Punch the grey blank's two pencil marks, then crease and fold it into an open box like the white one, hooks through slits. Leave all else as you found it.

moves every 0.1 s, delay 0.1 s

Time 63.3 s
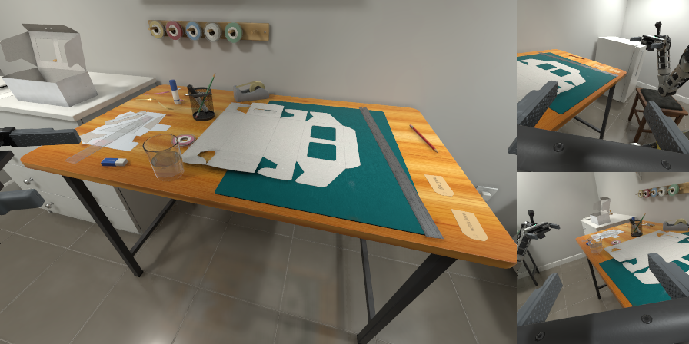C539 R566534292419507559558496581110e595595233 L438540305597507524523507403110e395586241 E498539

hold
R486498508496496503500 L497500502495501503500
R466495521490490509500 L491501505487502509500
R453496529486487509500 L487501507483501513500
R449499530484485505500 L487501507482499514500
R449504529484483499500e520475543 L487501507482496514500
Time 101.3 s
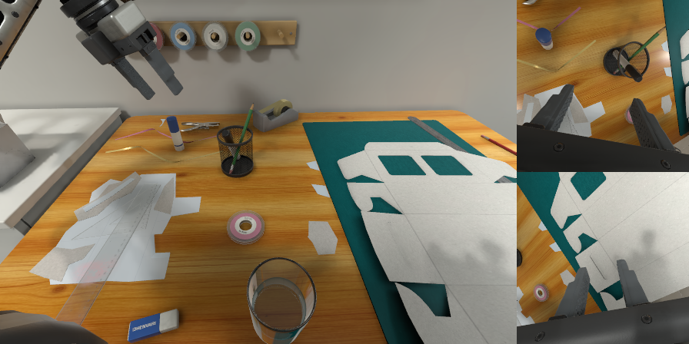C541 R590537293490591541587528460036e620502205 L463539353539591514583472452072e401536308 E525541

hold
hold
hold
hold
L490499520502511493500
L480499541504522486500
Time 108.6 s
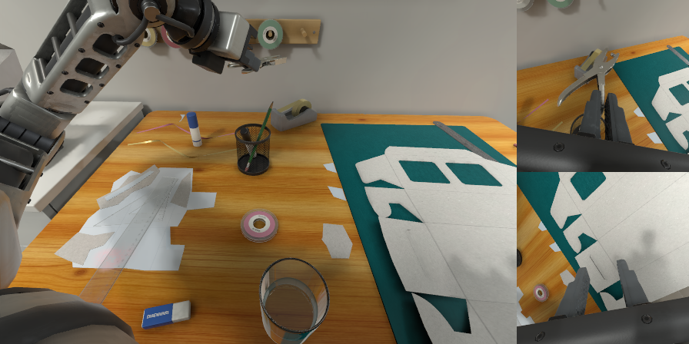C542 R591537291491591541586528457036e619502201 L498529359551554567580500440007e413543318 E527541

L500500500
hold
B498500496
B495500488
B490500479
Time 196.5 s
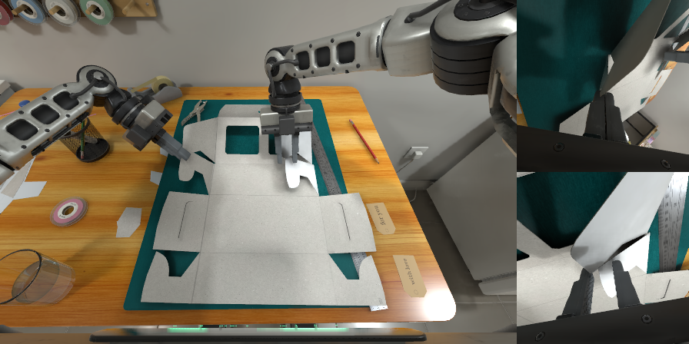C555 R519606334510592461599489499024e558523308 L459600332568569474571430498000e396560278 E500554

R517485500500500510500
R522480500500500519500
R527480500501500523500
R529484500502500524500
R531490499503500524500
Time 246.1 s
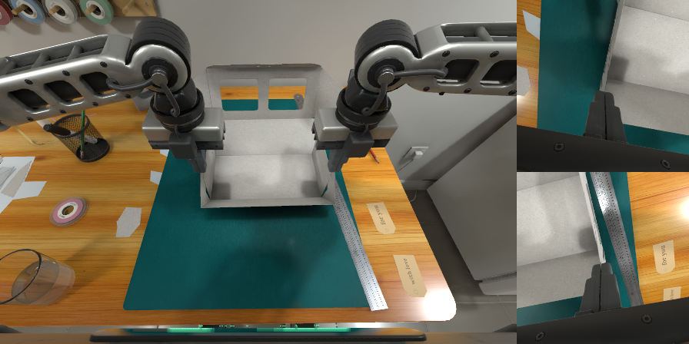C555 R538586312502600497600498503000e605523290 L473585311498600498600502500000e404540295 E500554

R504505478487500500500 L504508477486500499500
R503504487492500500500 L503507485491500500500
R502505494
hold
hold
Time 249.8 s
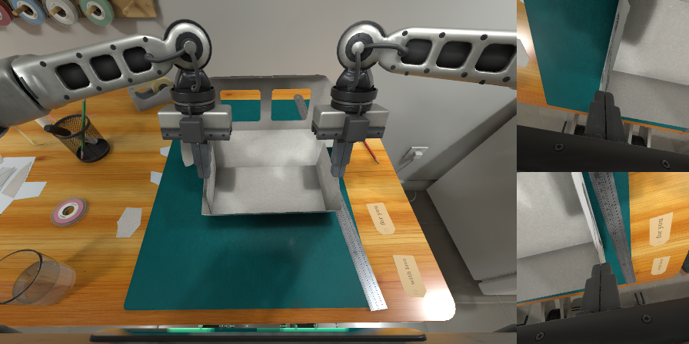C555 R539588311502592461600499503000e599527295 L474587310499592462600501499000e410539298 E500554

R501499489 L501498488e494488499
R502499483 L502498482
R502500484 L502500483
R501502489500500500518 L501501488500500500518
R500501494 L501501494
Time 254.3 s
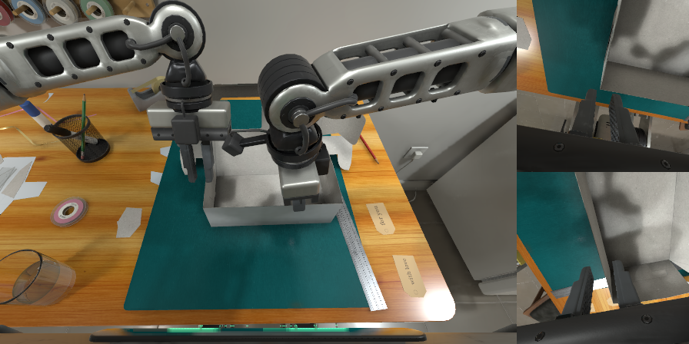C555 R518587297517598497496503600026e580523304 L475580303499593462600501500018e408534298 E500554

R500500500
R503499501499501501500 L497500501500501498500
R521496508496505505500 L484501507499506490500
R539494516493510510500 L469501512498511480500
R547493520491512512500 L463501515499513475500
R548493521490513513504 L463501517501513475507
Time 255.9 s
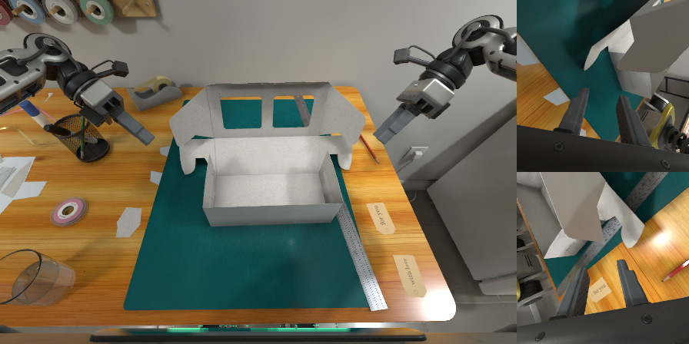C555 R566588338438573470532558575036e608537286 L442590338570567473545430444036e393549282 E500554

R487520533497512512500 L520514522513501490500
R491511517 L511507511507501495500
R496503504500502501500 L504501503502500498500
R499500500
hold
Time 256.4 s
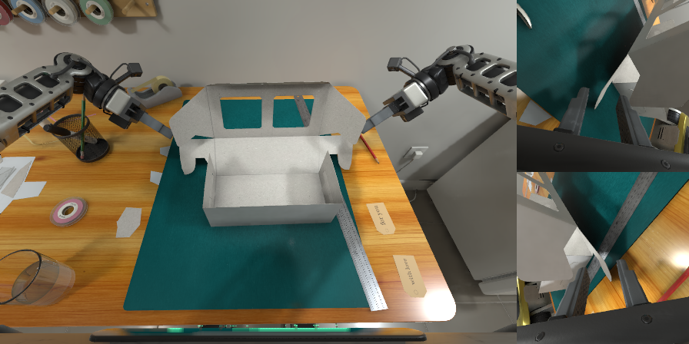C555 R562594349425562477532565568036e599543292 L449594345577561481535434433036e397552284 E500554

hold
R493506498 L506505498
R487511497500499500500 L513510496500500501500
R486513496499499501500 L516512496
R487512496499499501484 L514511497500500500484
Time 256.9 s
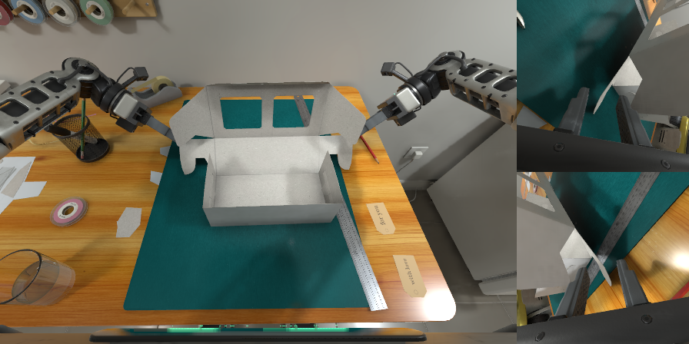C555 R558598348425561476532566569036e598545292 L453598344577561481536435433036e397554284 E500554

R492507497500498502500 L509506497500501499500
R497501498500497503483 L503501497500503497472
R499497497500497504500 L500497497500504496500
R499496495500496504495 L501496496500504496495
R500494494500496504500 L501494494500504496500
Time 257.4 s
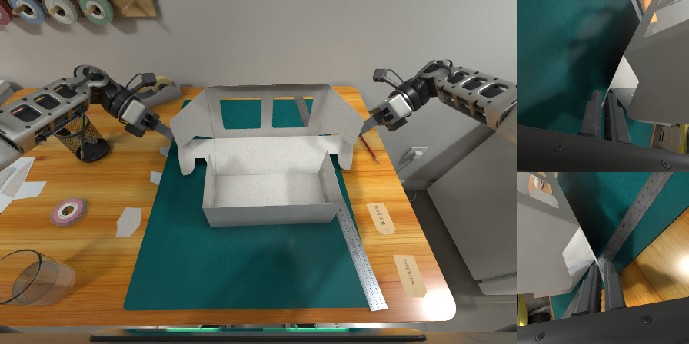C555 R556598346423557472524568570001e596547293 L456598342579557477529433432001e399555285 E500554

R500495494500496503500 L501495494500503497500
R500497495 L501497495501503499500
R500498496500498500500 L501497496501502500500
R500499498 L501498497
L500499499500501500500
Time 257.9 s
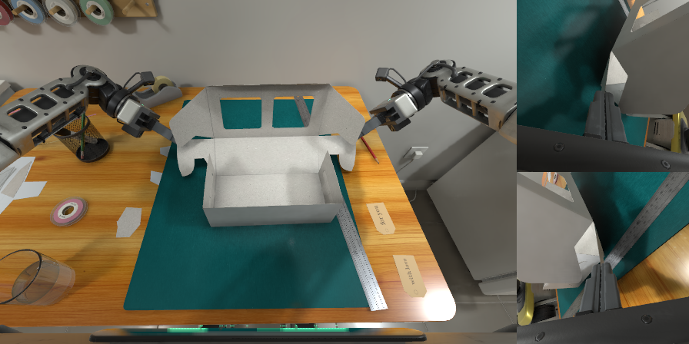C555 R556596343422553468518569570000e597547292 L456596340580554475524432431000e398556284 E500554

hold
hold
R498496499499507492500 L503496499499493508500
R496493497498514486500 L506492498497486515500
R494490495499518482500 L508489497497482519500
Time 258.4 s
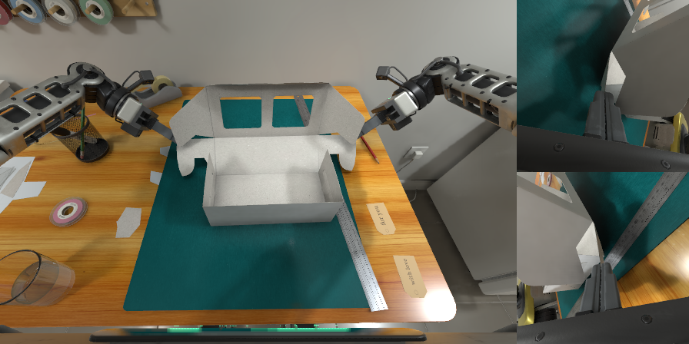C555 R555595343425561475532567567000e605543287 L457594339576562481538434436000e394553281 E500554

R492490497499520480500e527474479 L510490499497481520500
R490490497499521479500e519472485 L512490499498481521500
R488490497499521478500 L514491500498481522500
R486492499499521478500 L515492502498480522500
R485493501500521478500 L515493503498481521500
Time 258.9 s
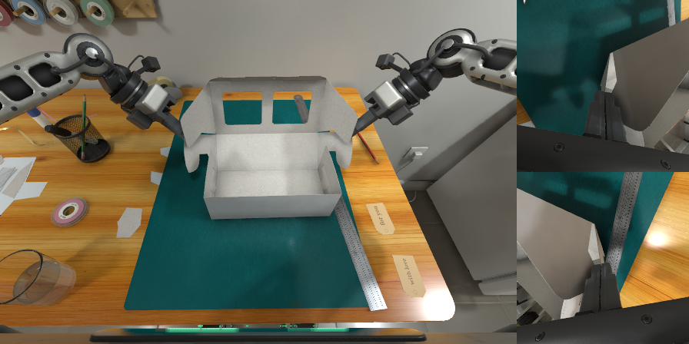C555 R550590341450587499578545543000e614530281 L463589339548587502581456461000e391543282 E500554

R484494501500521478500 L516494503499481521500
R483495501499521478500 L518495504499481522500
R483497501499521478500 L518496503499481522500e534483531
R482499501500520477500 L518498502499480522500
R486500501500516482500 L514499501500484517500
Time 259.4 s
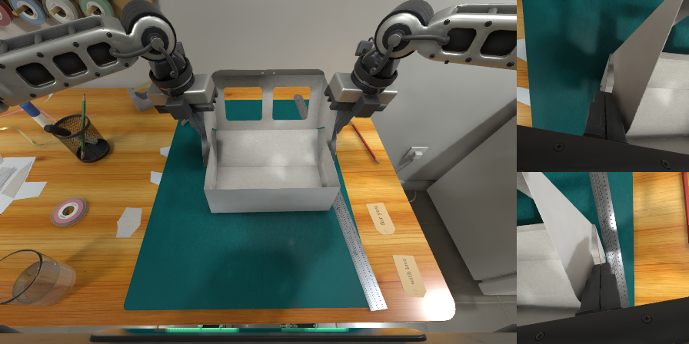C555 R541586341493599511600506507000e601519293 L472587340506599510600495497000e407535297 E500554

R494501501500508491500 L507500500501493508500
hold
R501501500
hold
R501501498503500500500 L500500497503500500500
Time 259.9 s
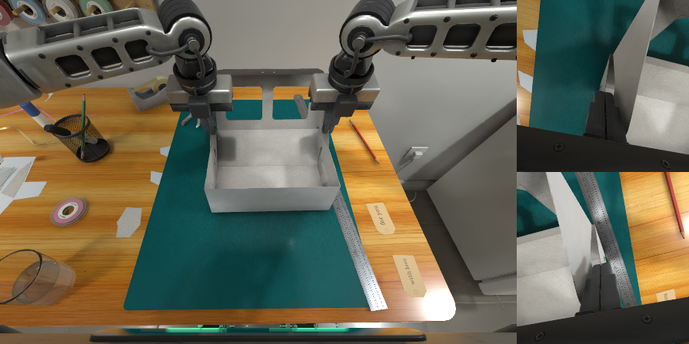C555 R539586341501599511600499501000e597517295 L474587340498599511600502503000e411534300 E500554

R501501492509500500500 L500499491509500501500
R501501488513500500500 L500499487513499501500
R501502487514501500500e512495490 L500500486514500501500
R501503487514501500500e511497491 L500501487514500501500
R501503487514500500500 L500501487513500501500
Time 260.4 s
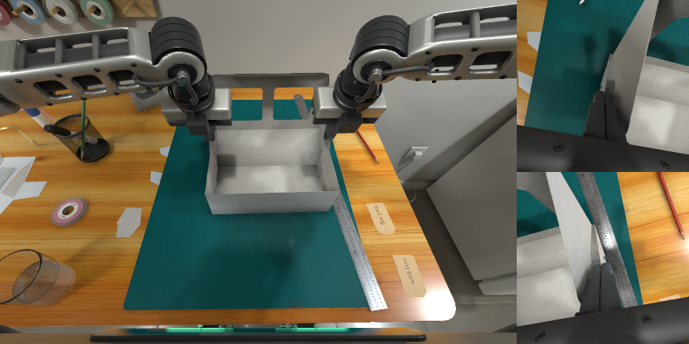C555 R539586335501594534600499500000e603516290 L474586334497594534600502504000e406534297 E500554

R501504487513500500500 L500502487513500500500
R501505486513501500500 L500503486513500500500
R500505489510501500500 L500503489510500501500
hold
hold
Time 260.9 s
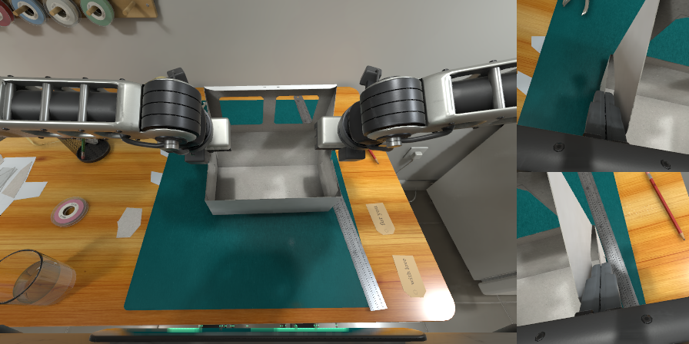C555 R539588330500585553600500500000e606519288 L474587328496585552600502504000e404537295 E500554

R501502499
hold
hold
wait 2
L500500499499500500518
hold
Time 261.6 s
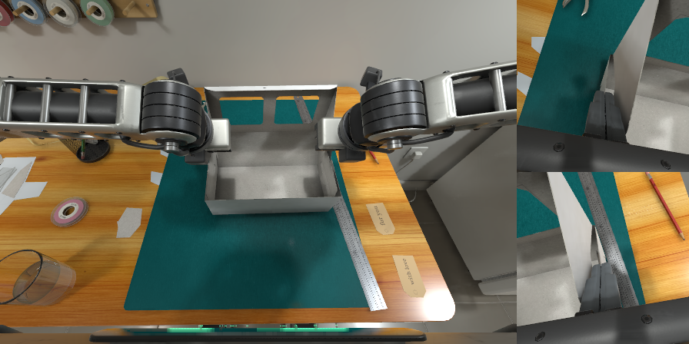C555 R539587330500585553600499500000e606519288 L474587328497585552600502504004e404537295 E500554

hold
hold
L501495498
L501486493
L500479489
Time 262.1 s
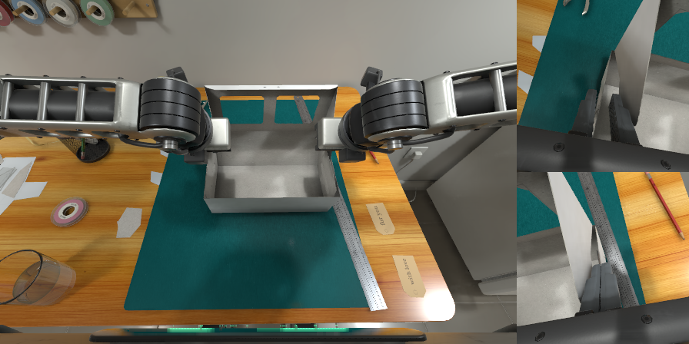C555 R539587330500585553600500500000e607519288 L474585327497586552600502504018e404536295 E500554

L498477488500500500503
L488482491500500500503
L473491496
L476490498501497500509
L500476497502493499500
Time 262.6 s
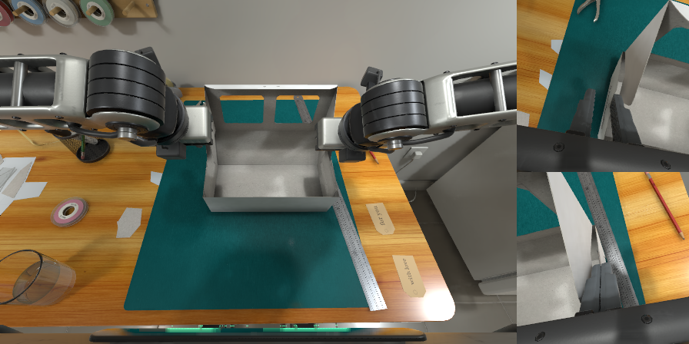C555 R539587330500585553600500500000e607519288 L466576323496585552600501505030e396532290 E500554

L524471496504490499504e531483525
Re498499501 L538481494505489499500e549475533
L533493495505491499500e544476525
L516498498
hold
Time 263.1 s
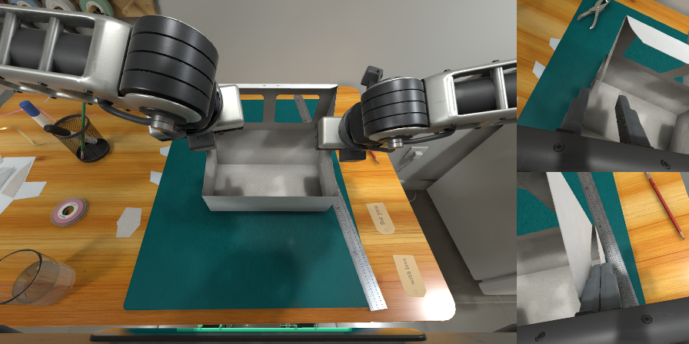C555 R539587330500585553600500500000e606518288 L479567320489581557598498521034e413522301 E500554

hold
hold
hold
L495503505500507501500
L491506510500512501500
L492510512500509501500
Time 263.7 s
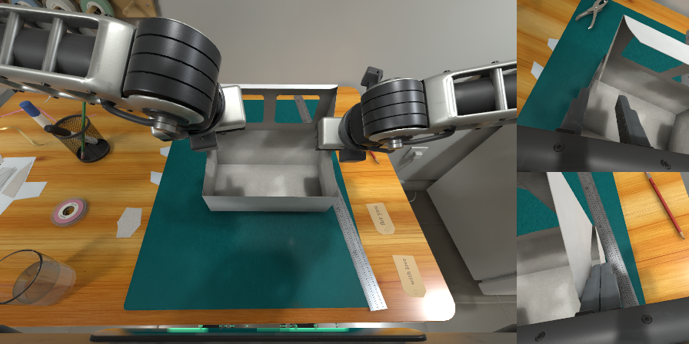C555 R539587330500585553600500500000e606518288 L477568322493581558599499514034e408523299 E500554

L497513512500504500500
L499516512
L499516510500500500477
L499509506
L500503502
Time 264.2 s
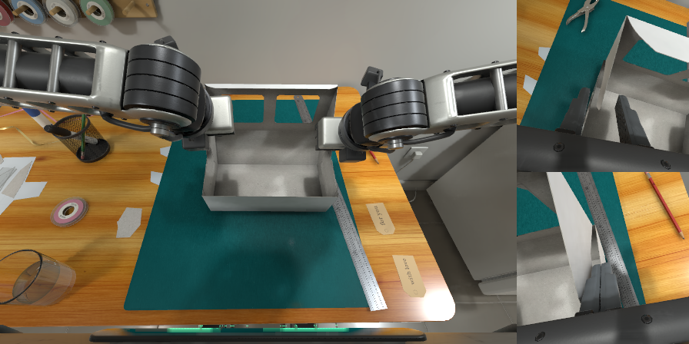C555 R539587330500585553600500500000e606518288 L476575328496581558600499508012e406527297 E500554

hold
L500500500500500500489
hold
R500502500499500499518
hold
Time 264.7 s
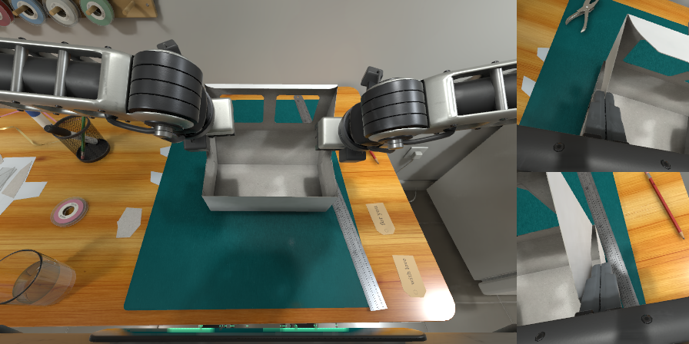C555 R539587330500585553600500500000e606518288 L476575328496581558600500508000e406527297 E500554

hold
hold
R500498499
R500490495
R500482491
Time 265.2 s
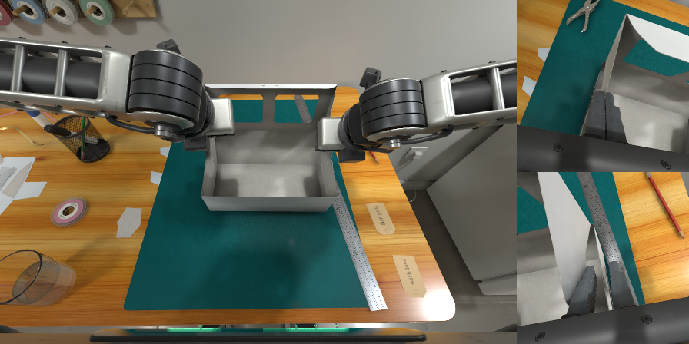C555 R539587329501586552600499500018e606517287 L476575328495581558600500508000e406527297 E500554

R501478489500500500503
R506479489500500500503
R520487493
R530496496499497499500
R514502491496484494500e514497481
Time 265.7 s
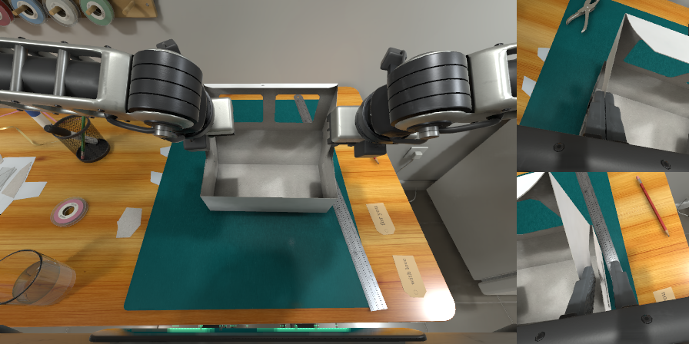C555 R545578324501585552600499500021e615515278 L476575328496581558600500508000e406527297 E500554

R489504484493470488500
R477505481492462486500
R477507479492461488513
R477508479493460490500e490493510
R476509479493459492500e488494511
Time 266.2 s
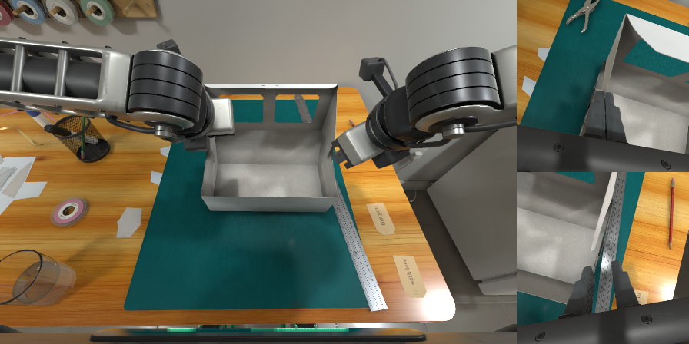C555 R539581315491592538580484558034e611511281 L476575328495581558600500508000e406527297 E500554

R476510479493459494500e489497511
R477511479494459497500e492500509
R476512478495458500500e492503509
R477512479496461501500
R486508488498476501500
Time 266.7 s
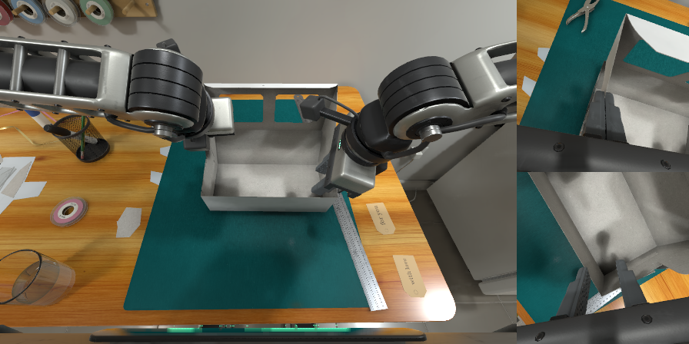C555 R526586303477596515514488598034e606511287 L476575328495581558600500508000e406526297 E500554

R496503496
hold
hold
R497507501
R494515502
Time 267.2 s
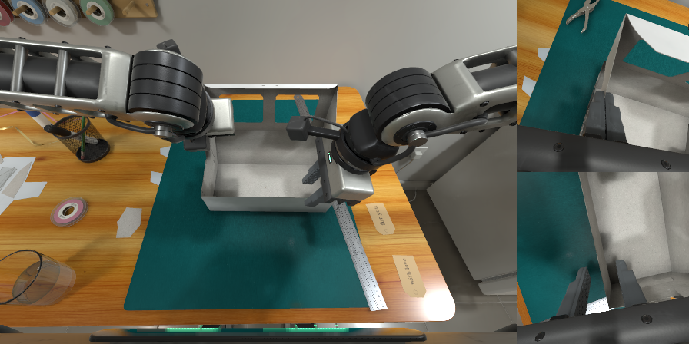C555 R523588301474596511501489599034e605513288 L476575328495581558600500508000e406527297 E500554

R494519502
R495518502
R496511501
hold
hold
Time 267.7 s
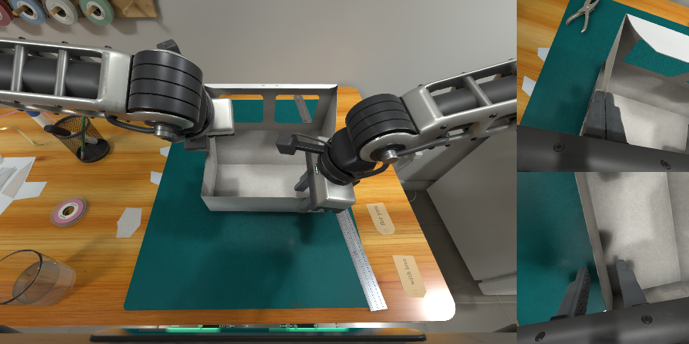C555 R520596302475596511501489599034e601517292 L476575328495581558600500508000e406527297 E500554

R500500500500500500477
hold
hold
hold
R500500500500500500489
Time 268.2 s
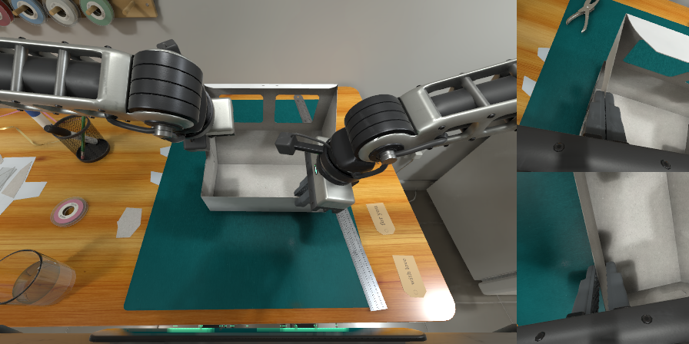C555 R520596302475596511501489599011e601517292 L476575328495581558600500508000e406527297 E500554

hold
L500499500499500500500
R500499501499500500500 L500497500496500500500
R501499502498500500500 L501494499494499500500
R501500503497500500500 L501493498492499499500
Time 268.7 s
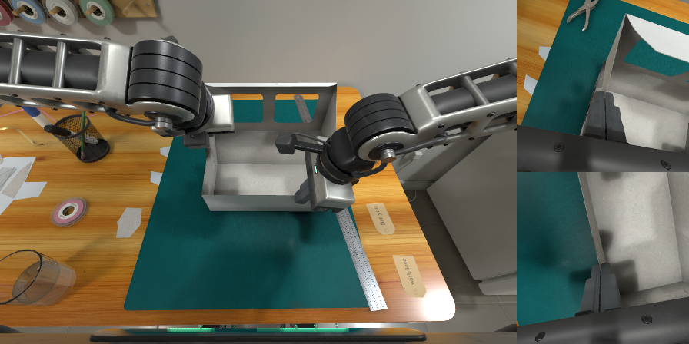C555 R521596302475596509501491600000e602517292 L476574328495584554600500509000e407525298 E500554

R500500502497500500500 L501493497491499499500
R500500502497500500500 L500493498491499500500
R500500502497499500500 L500494498492499500500
R500500503 L500494498492499500500
R500500503498500500500 L500494498491500500500
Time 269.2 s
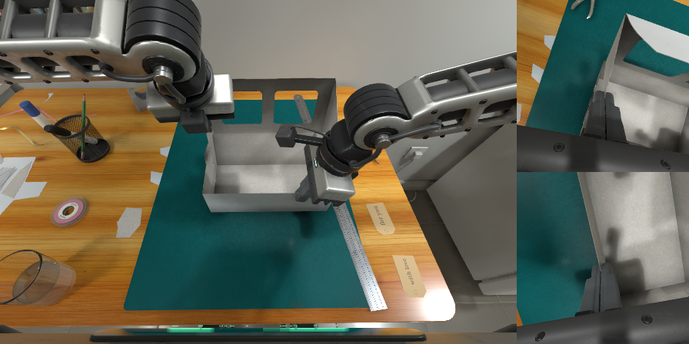C555 R521596303475597504499496600000e601517292 L476570327494591540599502511000e407523298 E500554

R500500502497500500500 L501495498491500499500
R500500502497500500500e499497501 L501496498491499499500e501494500
R500500503498500500500 L500496498491499500500e502494501
R500499503498500500500 L500496498491499500500
R501500503497500500500 L501497498491499499500
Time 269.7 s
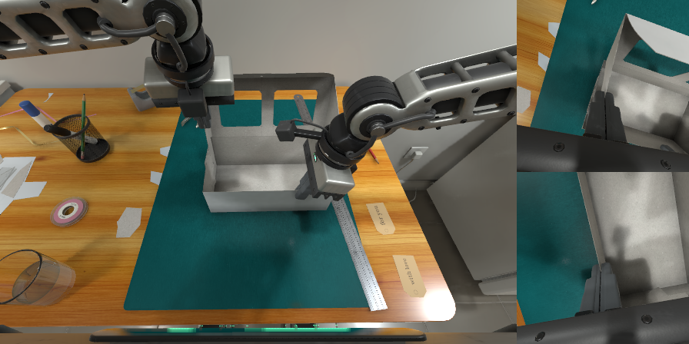C555 R521596304474597498498501600000e601516292 L476568326493597525599504512000e409521299 E500554

L501498498491499499500
R500500501499500500500 L501499499
hold
hold
R500501501
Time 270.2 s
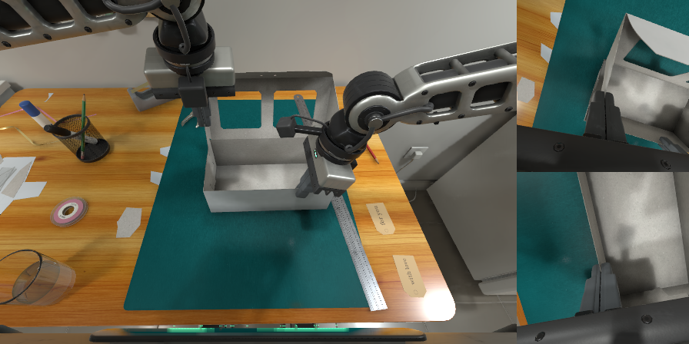C555 R521596305474597496498503600000e601516292 L476567326493598518599505513000e410521299 E500554

hold
hold
hold
hold
hold
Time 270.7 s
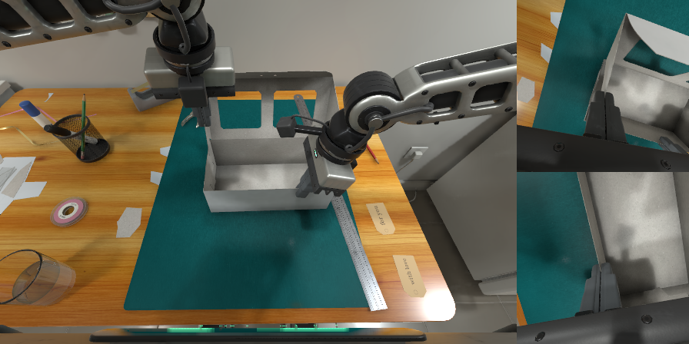C555 R521596305474596496497503600000e601516292 L476567326493598518599505513000e410521299 E500554

hold
hold
hold
hold
hold
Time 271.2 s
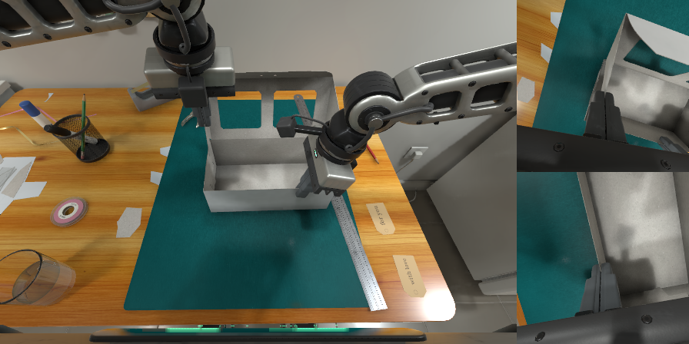C555 R521596305474596496497503600000e601516292 L476567326493598518599505513000e410521299 E500554

hold
hold
hold
hold
hold
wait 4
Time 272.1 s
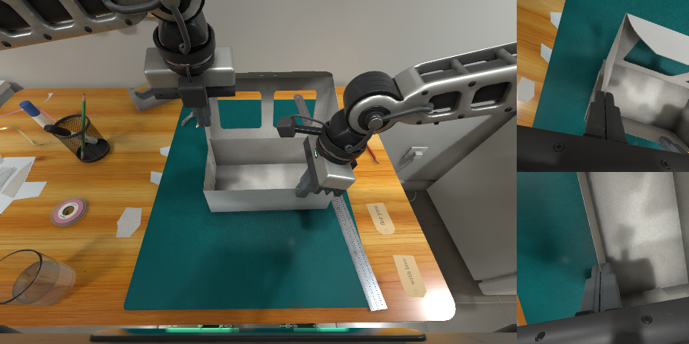C555 R521596305474596496498503600000e601516292 L476567326493598518599505513000e410521299 E500554

hold
hold
hold
hold
hold
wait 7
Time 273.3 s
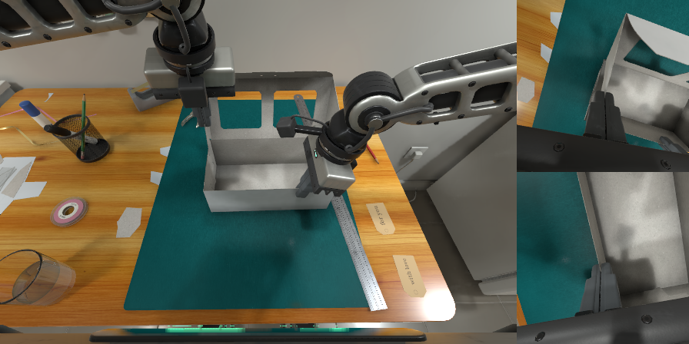C555 R521596305474597496498503600000e601516292 L476567326493598518599505513000e410521299 E500554

hold
hold
hold
hold
hold
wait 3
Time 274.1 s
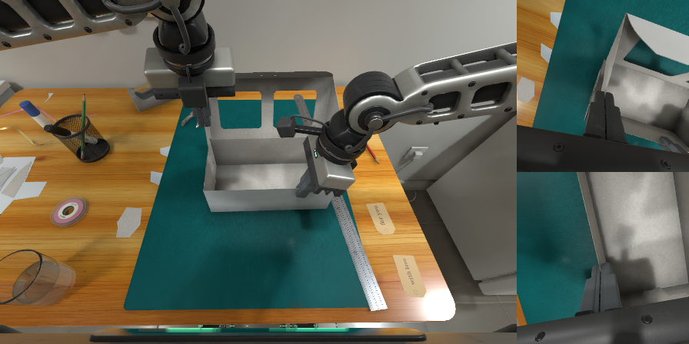C555 R521596305474597496498503600000e601516292 L476567326493598518599505513000e410521299 E500554

L500501500499500499520
hold
L500500500499500500500
hold
L500496500500500500510
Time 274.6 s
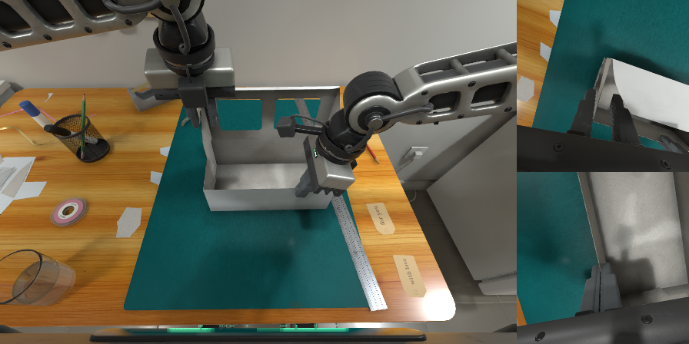C555 R521596305474596496498503600000e601517292 L476567326493598517599504513020e410521299 E500554

L500490499
L501481497
L502473495
R500500500499500499518 L495474495e496481495
L481486497
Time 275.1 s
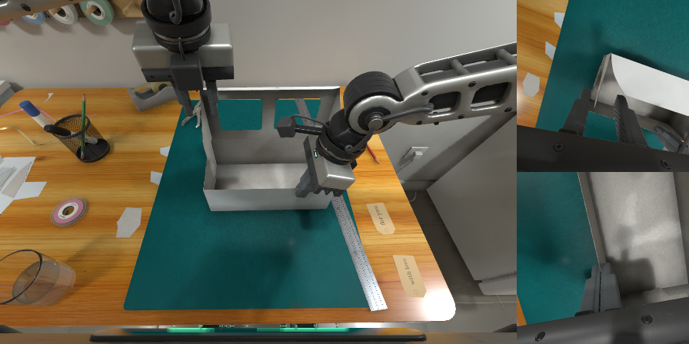C555 R521596305474596496498503600001e601516292 L476557324494598517599504513030e409515298 E500554

R500498500500501500527 L469497499
R501493500500500500500 L465501500
R504485500 L466500500
R507476501 L466500499
R517475501 L472500499
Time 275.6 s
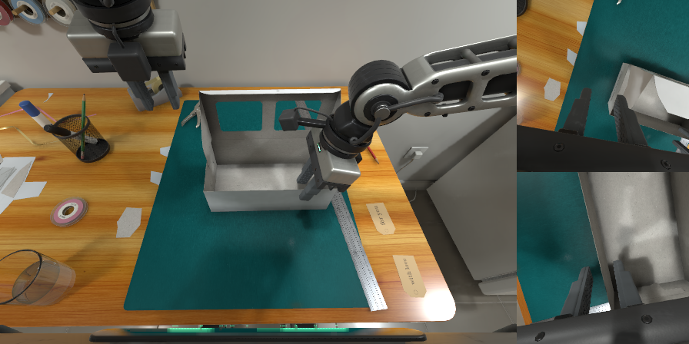C555 R523589305474597496498504600028e603514290 L458556323494598517599504513030e395516288 E500554

R535483501 L486500499
R549490501
R553493501e534504457
R553493501
R553493501
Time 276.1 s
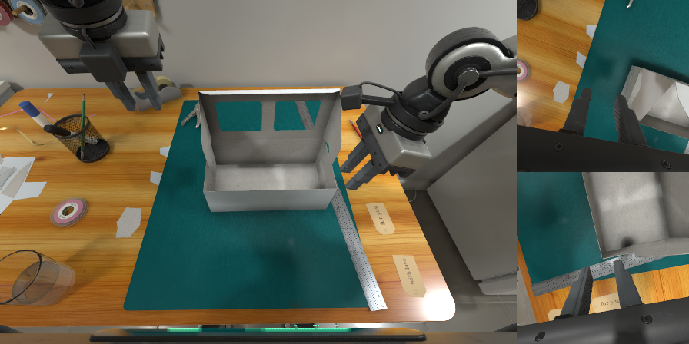C555 R547583306474596496498503600028e621515269 L454556323494598517599504513030e393517286 E500554

R544495500
R522497500
R505499501
hold
hold
